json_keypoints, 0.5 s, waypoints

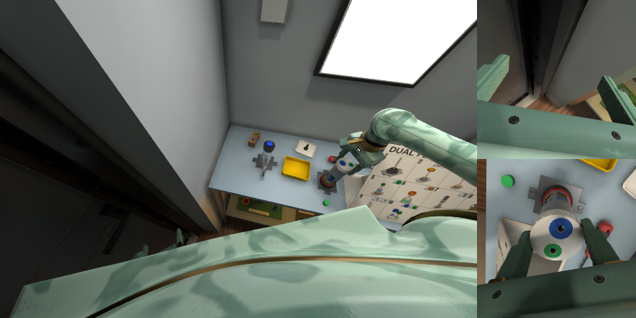R 304 -471 158, 0 1 -100, 100 7 0, 59. L 211 241 24, 76 20 -61, 25 -97 0, 110. Base. Camera 92 -15 670, 53 -11 -84, -21 -98 0
{"right": {"points": [304.4, -471.7, 277.9, 264.8, -473.5, 158.0, 343.3, -467.7, 157.8]}, "left": {"points": [119.1, 217.1, 97.1, 227.1, 178.6, 23.2, 194.1, 304.3, 23.8]}, "base": [0.0, 0.0, 0.000]}

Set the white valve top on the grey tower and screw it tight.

{"right": {"points": [304.9, -473.2, 277.6, 258.9, -468.8, 157.6, 350.8, -474.0, 157.5]}, "left": {"points": [119.2, 217.1, 97.2, 227.2, 178.6, 23.2, 194.3, 304.4, 23.9]}}
